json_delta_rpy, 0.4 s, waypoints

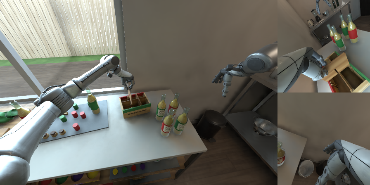R 607 -434 1132, 0 1 -100, 98 -20 -1, 104, tips 9 -10 133, 25 112 135, 7 113 135, -11 113 131. L 755 82 1006, -1 -2 -100, -20 98 -2, 0, tips 17 -44 134, 26 -60 134, 5 -58 133, -11 -44 72. Base. Camera 142 -1 1487, 76 1 -65, 1 -100 0

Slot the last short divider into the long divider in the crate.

{"right": {"position": {"x": -0.3, "y": 0.1, "z": 0.1}, "thumb": {"thumb_x": 0.0, "thumb_y": 0.1, "thumb_z": 0.0}, "index": {"index_x": 0.0, "index_y": -0.1, "index_z": 0.0}, "ring": {"ring_x": 0.0, "ring_y": -0.1, "ring_z": 0.0}}, "left": {"position": {"x": 0.5, "y": 2.0, "z": -35.6}, "rotation": {"roll": 0.7, "pitch": 2.5, "yaw": 2.5}, "thumb": {"thumb_x": 4.4, "thumb_y": -22.8, "thumb_z": -9.6}, "index": {"index_x": -2.7, "index_y": 11.6, "index_z": -4.7}, "middle": {"middle_x": 0.3, "middle_y": 11.4, "middle_z": -6.7}, "ring": {"ring_x": 0.2, "ring_y": 0.5, "ring_z": -0.1}}, "base": {"forward": 0.1, "left": -0.2, "turn_left": 0.0}}
